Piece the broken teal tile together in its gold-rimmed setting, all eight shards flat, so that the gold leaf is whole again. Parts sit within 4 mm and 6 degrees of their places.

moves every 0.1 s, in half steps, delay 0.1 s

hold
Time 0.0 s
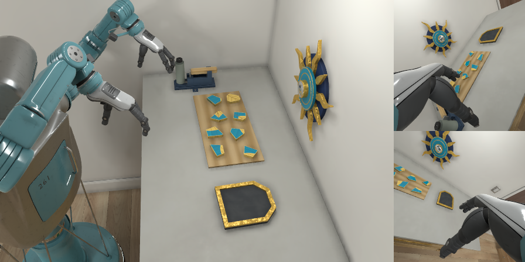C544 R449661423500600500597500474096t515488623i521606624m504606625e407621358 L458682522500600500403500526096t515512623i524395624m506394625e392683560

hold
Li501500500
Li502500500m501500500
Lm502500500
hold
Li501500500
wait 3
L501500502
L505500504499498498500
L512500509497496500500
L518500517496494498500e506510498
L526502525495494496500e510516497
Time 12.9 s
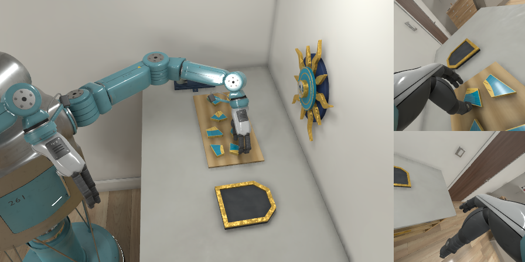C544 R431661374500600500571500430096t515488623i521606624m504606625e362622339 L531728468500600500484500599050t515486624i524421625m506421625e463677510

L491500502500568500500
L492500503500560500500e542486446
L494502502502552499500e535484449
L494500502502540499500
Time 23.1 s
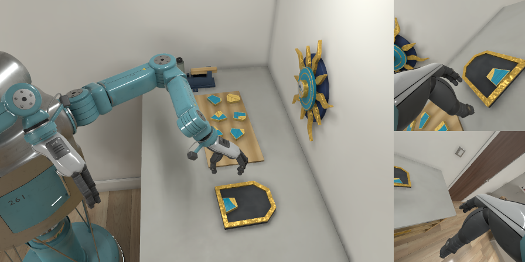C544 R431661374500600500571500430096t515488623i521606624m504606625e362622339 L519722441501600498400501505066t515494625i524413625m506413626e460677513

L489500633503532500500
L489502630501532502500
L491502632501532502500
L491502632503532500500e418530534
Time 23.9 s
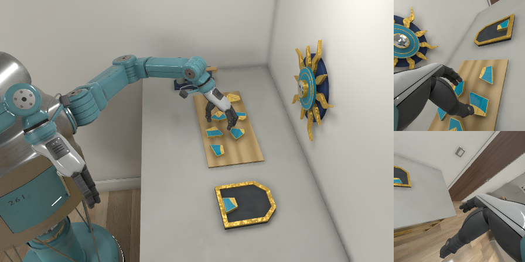C544 R431660374500600500571500430096t515488623i521606624m504606625e362622339 L515722497500600498413501549066t515494625i524413625m506413626e428691530

L491502632503532500500e504498499
L491502632503534500500e525492494
L492506626503532500500
L493512605503526500500
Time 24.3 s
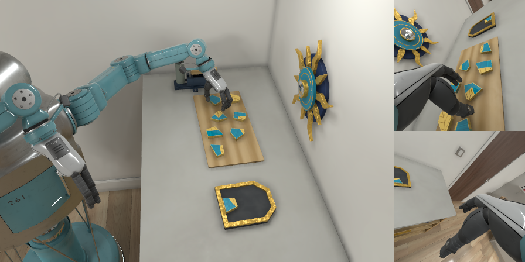C544 R431660374500600500571500430096t515488623i521606624m504606625e362622339 L513722525500600498427501568066t515494625i524413625m506413626e432690529

L495518576504520499500
L497520542504514499500
L500520517503508500500
L502516506
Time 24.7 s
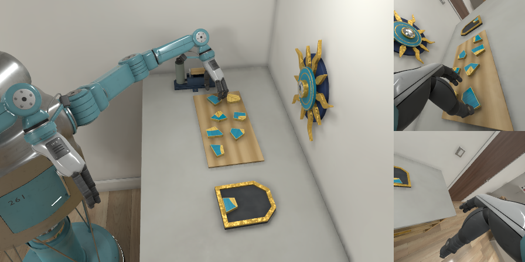C544 R431661374500600500571500430096t515488623i521606624m504606625e362622339 L512725538501600499436501576066t515494625i524413625m506413626e437687527

L501510502
hold
hold
hold
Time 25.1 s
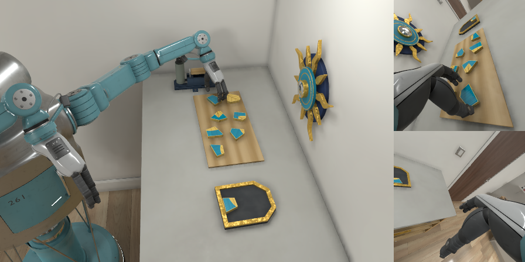C544 R431661374500600500571500430096t515488623i521606624m504606625e362622339 L512728539500600500437500577066t515494625i524413625m506413626e439687527

L500516500
L501530502503502500500
L503530500
L502522499
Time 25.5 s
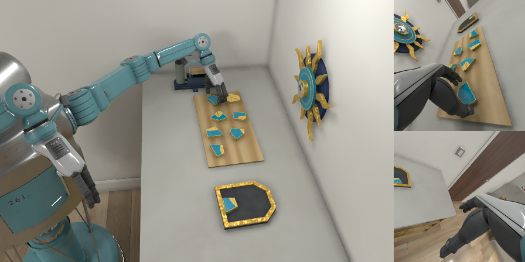C544 R431661374500600500571500430096t515488623i521606624m504606625e362622339 L512732539500600501437499578066t515494625i524413625m506413626e439689526

L500512500
hold
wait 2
Lt500494500i500506500m500506500
Lt500489500i500511500m500511500
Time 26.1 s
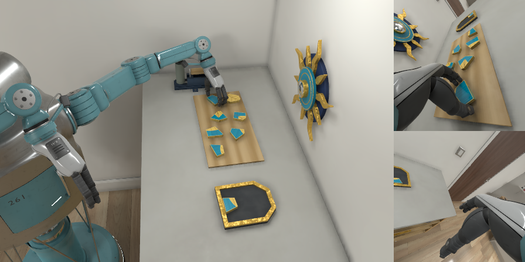C544 R431661374500600500571500430096t515488623i521606624m504606625e362622339 L512734539500600501437499578065t515494625i524413625m506413626e439689526

Lt500496500i500502500m500501500
Lt500493499i500503500m500503499
hold
Lt500494500
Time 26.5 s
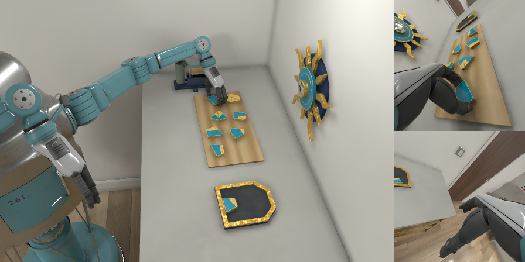C544 R431661374500600500571500430096t515488623i521606624m504606625e362622339 L512734539500600501437499578052t515486624i524419625m506419625e439689526

L500494500t500494500i500505500m500504500
L500484500
L502468489500496500500
L503450473500490500500t501493499
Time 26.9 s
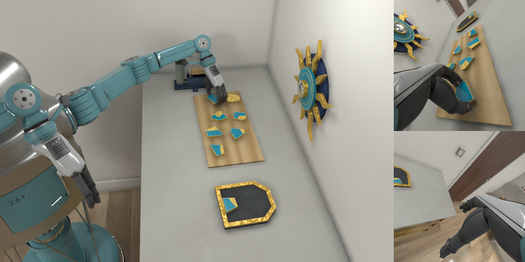C544 R431661374500600500571500430096t515488623i521606624m504606625e362622339 L512732539500600501437499578051t515486625i524420626m506420625e439689526

L505448444500484500500
L510462406500476500500
L512480379500472500500
L515492369497472500500e476512505
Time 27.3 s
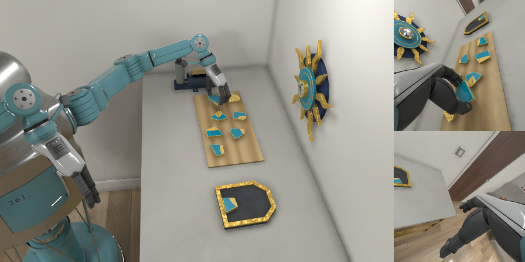C544 R431661374500600500571500430096t515488623i521606624m504606625e362622339 L514722521500600502425498566051t515486624i524420626m506420625e430689530

L514498368497472500500e493506500
Re500500500 L514500368497470500500e506496498
Re500496500 L513500366497470500500e524488495
L514500368499470498500e536482488
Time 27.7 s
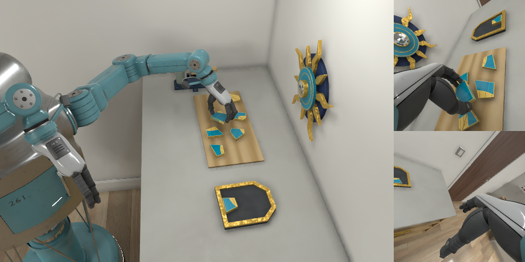C544 R431660374500600500571500430096t515488623i521606624m504606625e362622339 L517722493499600501413499549051t515486624i524420626m506420625e431688529

L514500368499470498500e557476480
L514500368497470500500e570472470
L514500368497470500500e582470456
L515500369497470500500e591466445
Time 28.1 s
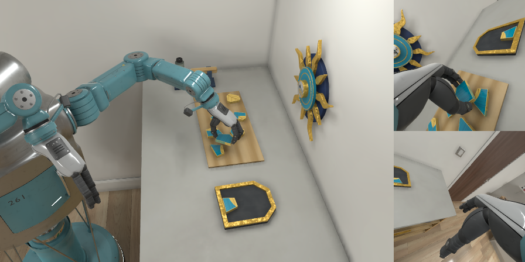C544 R431661374500600500571500430096t515488623i521606624m504606625e362622339 L519722468500600501405499531051t515486624i524420626m506420625e441684526

L515498369497470500500
L512498369498470501500
L512500369500470500500
L515500369499470498500e587460383
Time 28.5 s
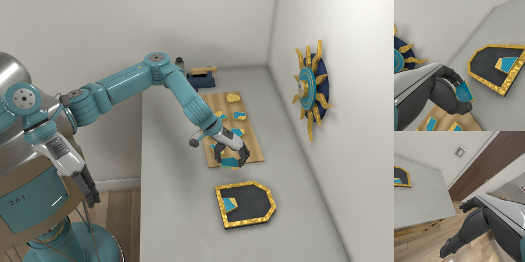C544 R431661374500600500571500430096t515488623i521606624m504606625e362622339 L523722437499600501400499507051t515486624i524420626m506420625e467675505

L515500369499470498500e574460372
L514500368499470498500e562466359
L512510382499472498500
L508516407499478498500
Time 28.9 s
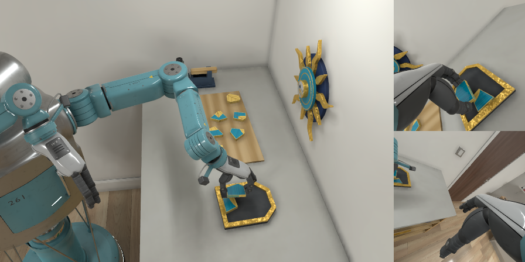C544 R431661374500600500571500430096t515488623i521606624m504606625e362622339 L526723410500600501401500485051t515486624i524420626m506420625e480668477

L503520440497486500500
L501520472500492500500
L501518492500496500500
L502512499
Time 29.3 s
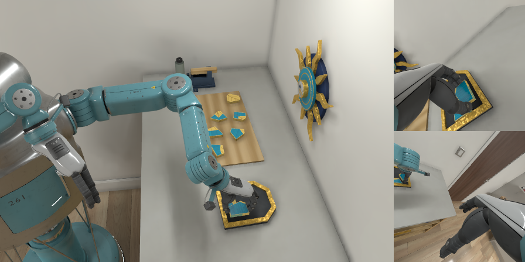C544 R431660374500600500571500430096t515488623i521606624m504606625e362622339 L526727402500600501402500478051t515486624i524420626m506420625e482669467

L500506500
hold
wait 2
L500502500
L500504500500498497500
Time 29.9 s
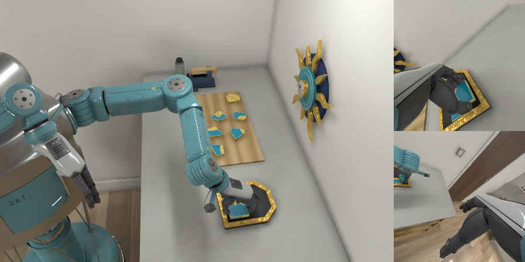C544 R431661374500600500571500430096t515488623i521606624m504606625e362622339 L526728402500600500403500478051t515486624i524420626m506420625e482670466

L500508500
L498512501
L500512500
L500510500
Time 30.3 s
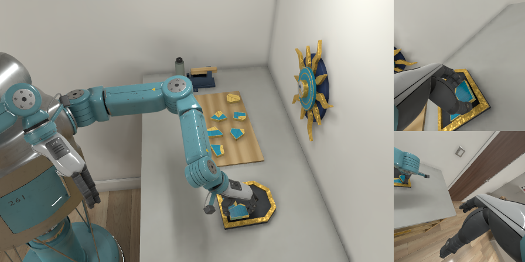C544 R431661374500600500571500430096t515488623i521606624m504606625e362622339 L526730402501600500403501477051t515486624i524420626m506420625e482671466

L497506500
L493504498
L493502498
L495500496
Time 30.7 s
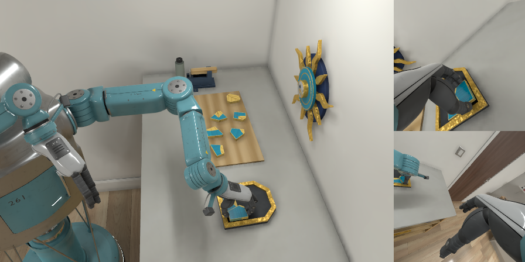C544 R431661374500600500571500430096t515488623i521606624m504606625e362622339 L526732402501600500403501477051t515486624i524420626m506420625e482671466

L496500498
hold
hold
hold
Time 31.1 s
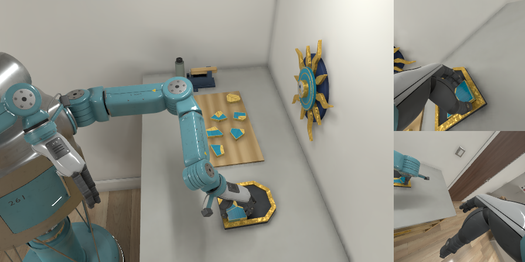C544 R431661374500600500571500430096t515488623i521606624m504606625e362622339 L525732401501600500403501477051t515486624i524420626m506420625e482671466

L500498500t501497500i499502500m500502500
Lt500501500i500501500m500501500
L500496500i500499500m500499500
L500496500t500501500i500498500m500498500
L500496500t500502500i500497500m500497500
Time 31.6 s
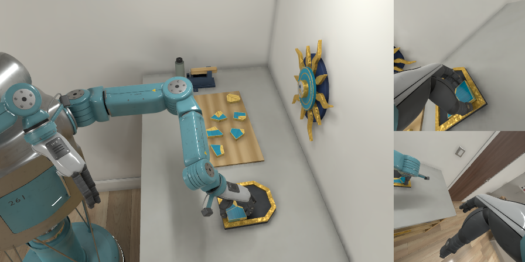C544 R431661374500600500571500430096t515488623i521606624m504606625e362622339 L525731401501600500403501477054t515488624i524419626m507419626e482671466

L500494500t500503500i500497500m500497500
L500490500m500497500
L500486500
L500482500
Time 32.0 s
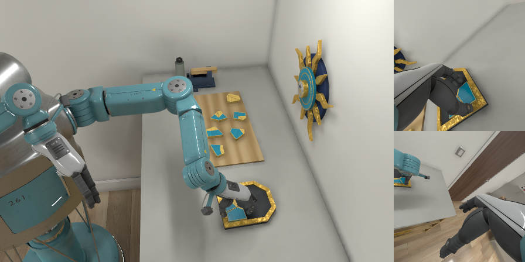C544 R431661374500600500571500430096t515488623i521606624m504606625e362622339 L525729401501600500403501477060t515490624i524416626m507416626e482670466

L500484500
L500488500
L500494500
hold
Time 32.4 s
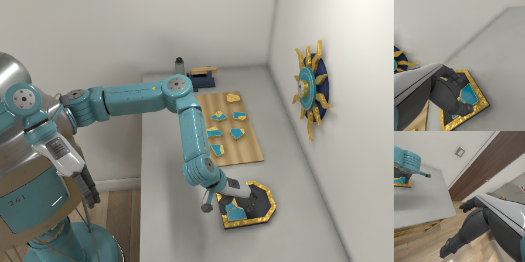C544 R431661374500600500571500430096t515488623i521606624m504606625e362622339 L525727401501600500403501477060t515491624i524416626m507415626e482669466

hold
L500490503500496500500t500504500i500496500m500496500e499488498
L501482512500492500500
L503480538500482500500
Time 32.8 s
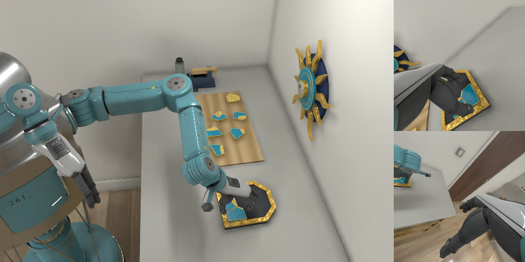C544 R431660374500600500571500430096t515488623i521606624m504606625e362622339 L525725401501600500403501475064t515492624i524414626m507414626e482669466

L506486568500472500500
L508490598500462500500
L510494620501456502500
L509496630501452502500
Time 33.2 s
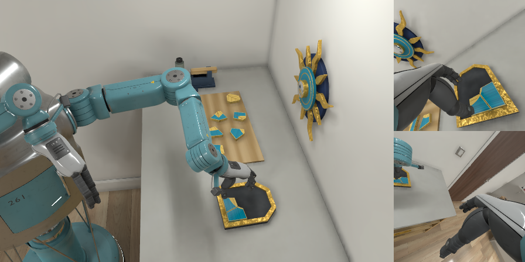C544 R431661374500600500571500430096t515488623i521606624m504606625e362622339 L526722418501600500411501454067t515494624i524412626m507412626e481668474

L509498633500450500500
L511500632500450500500
L511502632501452502500
L511502632501452502500
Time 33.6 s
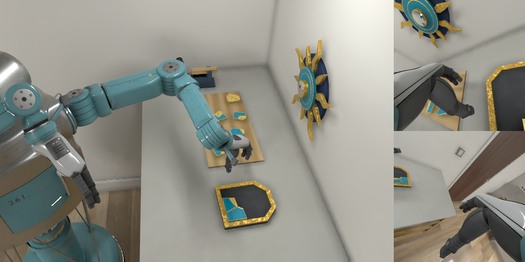C544 R431661374500600500571500430096t515488623i521606624m504606625e362622339 L528722446500600500433500425067t515494624i524412626m507412626e476671489

L509500630500450500500
L509502630500450500500
L509506626500452500500
L508512604502462499500
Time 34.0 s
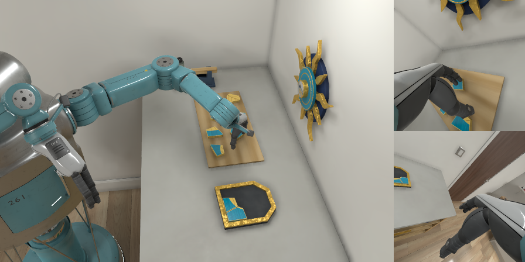C544 R431661374500600500571500430096t515488623i521606624m504606625e362622339 L530723474500600500465500406067t515494624i524412626m507412626e470674500

L506516575502470499500
L504520542500480500500
L502520516500490500500
L501516504
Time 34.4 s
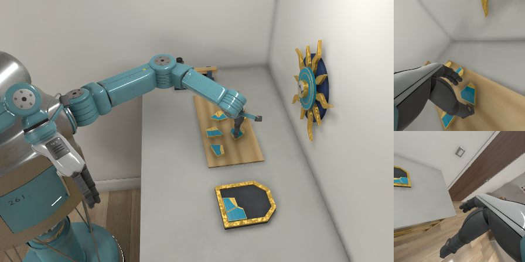C544 R431661374500600500571500430096t515488623i521606624m504606625e362622339 L532727488500600499484499401068t515494624i524412626m507412626e467675504

L500510500502498499500
hold
L499500498500500500500
hold
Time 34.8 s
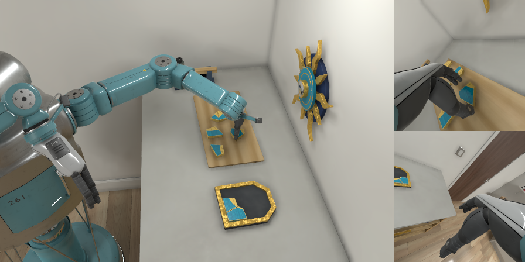C544 R431661374500600500571500430096t515488623i521606624m504606625e362622339 L531728488500600500485500401068t515494624i524412626m507412626e467675504

hold
L502514499
L503528500
L501530502500500503500
L498524501
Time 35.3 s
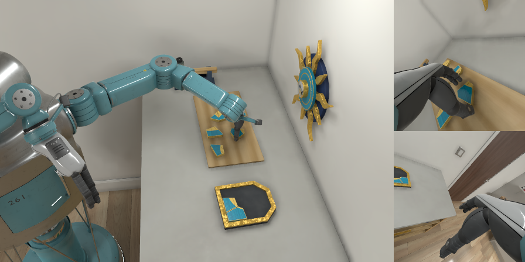C544 R431661374500600500571500430096t515488623i521606624m504606625e362622339 L532731488500600500485500401068t515494624i524412626m507412626e468676504

hold
L500504500
hold
hold
Lt500496500i500501500m500503500
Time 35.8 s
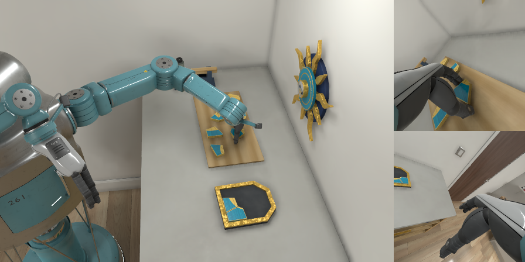C544 R431661374500600500571500430096t515488623i521606624m504606625e362622339 L532734488499600500485500401068t515494624i524412626m507412626e468676503

Lt500491500i500507500m500508500
Lt500489500i500510500m500511500
Lt500495500i500510500m500505500
Lt500501500i500499500m500501500
Lt500496500i499499500m500502499
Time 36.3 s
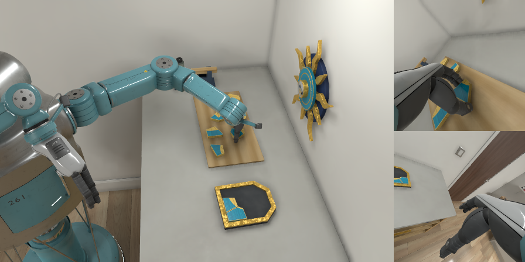C544 R431661374500600500571500430096t515488623i521606624m504606625e362622339 L532734488499600500485500401055t515488624i524419626m507419626e468676503

L500498500t500492500i499500500m500503499
L500490500i500503499
L500478500500502500500
L500470497502508499500m500504499
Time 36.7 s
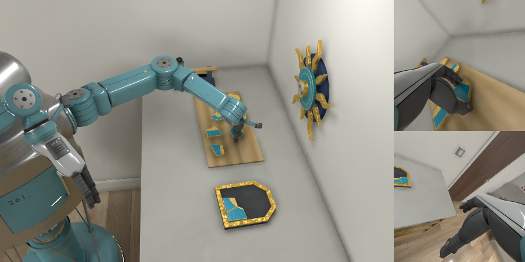C544 R431661374500600500571500430096t515488623i521606624m504606625e362622339 L532732488499600500485500401054t515487625i524418625m507418625e468676504

L501466492502516499500
L503468480500528500500
L504472472500540500500
L506478458500554500500
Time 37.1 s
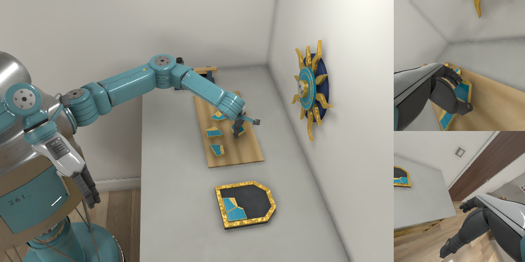C544 R431661374500600500571500430096t515488623i521606624m504606625e362622339 L532726486500600500473500404054t515488625i524419625m507419625e467675505

L509482446500564500500
L512488439500568500500
L511492434500572500500
L511496432500574500500
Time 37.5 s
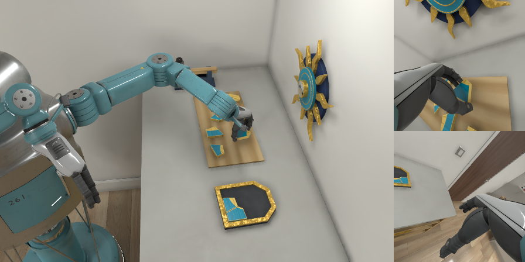C544 R431661374500600500571500430096t515488623i521606624m504606625e362622339 L534722474500600501429500429054t515488625i524419625m507419625e464676508

L511498432498574501500
L513500433498574501500
L513500433499574498500
L511500434499574498500
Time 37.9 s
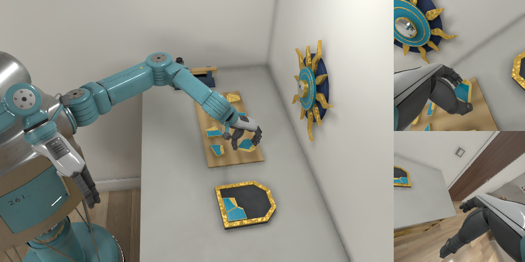C544 R431661374500600500571500430096t515488623i521606624m504606625e362622339 L537722459500600501403500477054t515488625i524419625m507419625e464676508

L511500434498572501500
L513500433498572501500
L511500432498574501500
L511502432500574500500
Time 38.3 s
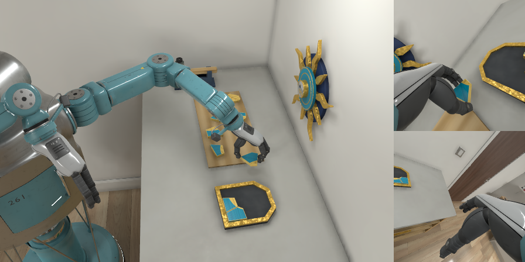C544 R431661374500600500571500430096t515488623i521606624m504606625e362622339 L539722445500600500405500530054t515488625i524419625m507419625e467675505

L513502433499574498500e529492461
L512504436499572498500e533488453
L512506439500570500500t501493499
L509512446500562500500
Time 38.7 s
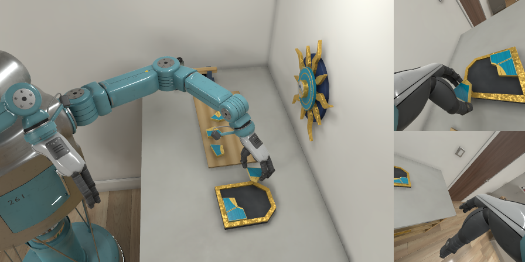C544 R431661374500600500571500430096t515488623i521606624m504606625e362622339 L541723431500600500433500574054t515488625i524419625m507419625e473673495

L505516456499552498500
L502518476499540498500
L502520489500528500500
L500516497500516500500
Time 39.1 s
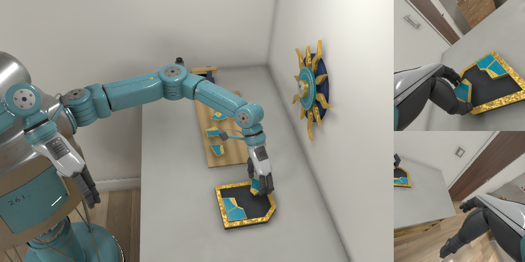C544 R431660374500600500571500430096t515488623i521606624m504606625e362622339 L543726423500600500463500593054t516487624i524418625m507419625e478675486

L500510500
hold
L500502500
hold
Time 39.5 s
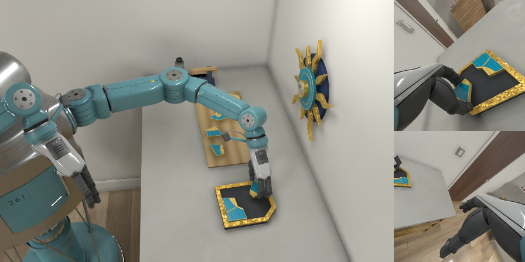C544 R431660374500600500571500430096t515488623i521606624m504606625e362622339 L543728423500600500467500594054t516487624i524418625m507419625e478676485

hold
L500502500503502498500
L501504502505504496500
L500508500
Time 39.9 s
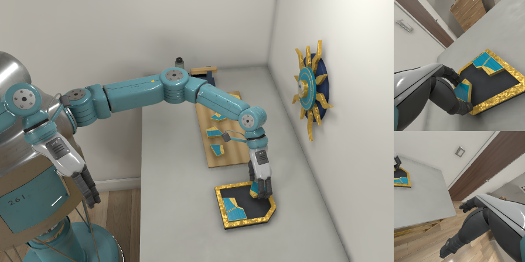C544 R431661374500600500571500430096t515488623i521606624m504606625e362622339 L543729423501600501467500594054t516487624i524418625m507419625e478676485

L500512500502500499500
L500512500
L501510502
L502506503
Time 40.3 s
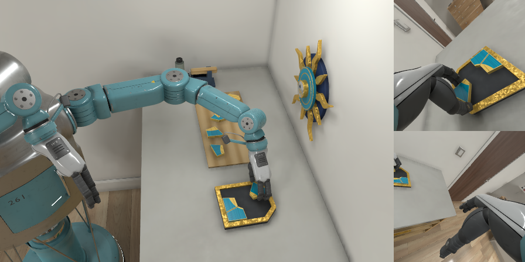C544 R431661374500600500571500430096t515488623i521606624m504606625e362622339 L543731423502600502468499595054t516487624i524418625m507419625e478676485

L502504503
L502502503
hold
hold
